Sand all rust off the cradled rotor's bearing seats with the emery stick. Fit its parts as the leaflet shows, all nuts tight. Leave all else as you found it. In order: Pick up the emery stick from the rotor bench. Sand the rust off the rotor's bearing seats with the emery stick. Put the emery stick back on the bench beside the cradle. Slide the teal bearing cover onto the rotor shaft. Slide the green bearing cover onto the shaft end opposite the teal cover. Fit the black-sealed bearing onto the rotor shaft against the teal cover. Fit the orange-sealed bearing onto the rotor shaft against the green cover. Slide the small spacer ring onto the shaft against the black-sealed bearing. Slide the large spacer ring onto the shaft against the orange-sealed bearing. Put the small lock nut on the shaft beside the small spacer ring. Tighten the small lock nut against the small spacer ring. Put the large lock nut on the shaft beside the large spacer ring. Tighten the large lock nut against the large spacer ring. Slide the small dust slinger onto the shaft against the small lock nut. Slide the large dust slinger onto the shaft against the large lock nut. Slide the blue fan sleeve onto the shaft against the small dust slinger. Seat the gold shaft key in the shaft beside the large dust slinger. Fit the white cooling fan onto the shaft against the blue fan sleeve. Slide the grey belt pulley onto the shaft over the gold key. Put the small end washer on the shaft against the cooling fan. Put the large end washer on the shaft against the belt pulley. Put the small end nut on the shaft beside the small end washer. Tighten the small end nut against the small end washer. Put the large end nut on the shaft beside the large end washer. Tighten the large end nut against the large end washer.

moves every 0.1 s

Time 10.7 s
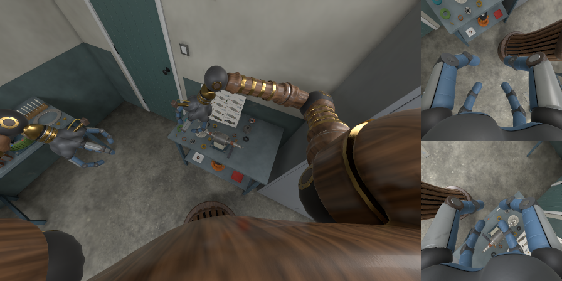C560 R472646352454589493534525591054t500463679i537500678m500537678r463500678e606607352 L377652320541591511589463474079t500549679i549500679m500451679r451500679e337605210 E486560

R517509492496504497500e512488498
R515508492496503497500e510489499
R513507493497503498500e509490499
R512506494497503498500e507491499
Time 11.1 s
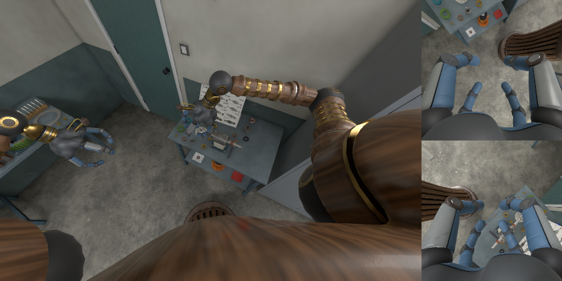C560 R478649349457590491540528588054t500463679i537500678m500537678r463500678e612603351 L377652320541591511589463474079t500549679i549500679m500451679r451500679e336605210 E486560

R511505495497503498500e506493499
R509504495498503498500e505495499
R508503496e504496499
R506501497499501500500e503496499
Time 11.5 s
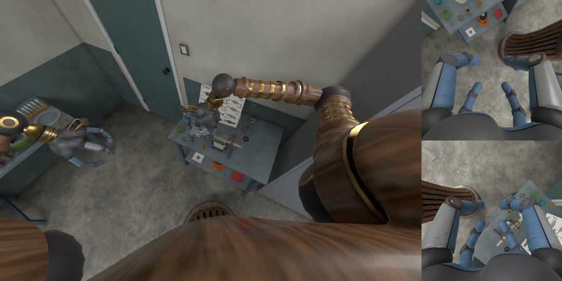C560 R482652348459591490544529585054t500463679i537500678m500537678r463500678e614600350 L377652320541591511589463474079t500549679i549500679m500451679r451500679e336605210 E486560

Re500499500
hold
hold
hold
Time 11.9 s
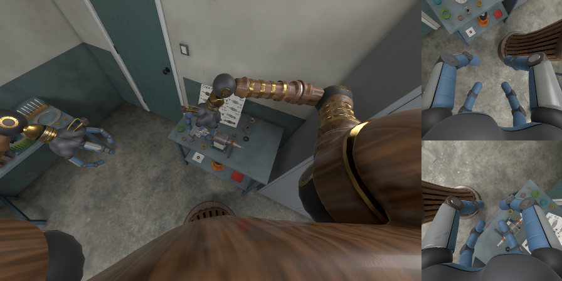C560 R482652347459591490545530584054t500463679i537500678m500537678r463500678e615600350 L376652320541591511589463474079t500549679i549500679m500451679r451500679e336605210 E486560

hold
hold
R503500498
hold
hold
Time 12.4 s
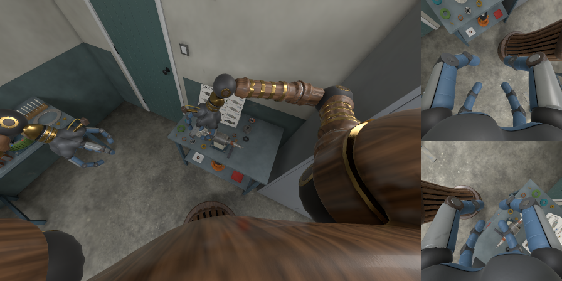C560 R483652347459590490545530584054t500463679i537500678m500537678r463500678e615600350 L377652320541591511589463474079t500549679i549500679m500451679r451500679e336605210 E486560

hold
hold
R502502499 L502502499
R502507499e498507501 L502507499e499507504
R502512499e498513502 L501512499e499513504
